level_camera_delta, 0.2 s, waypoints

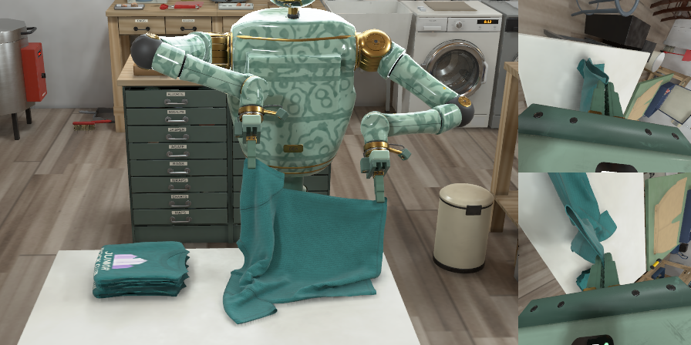R -16 726 1798, 1 80 -59, 2 -59 -80, 3. L 328 827 1808, 2 77 -64, 1 -64 -77, 3. Base. Camera 1803, 0 38 92, 100 -1 0

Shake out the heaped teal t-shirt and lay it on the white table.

R508537548501500500502 L507536542497500500502 B500500500
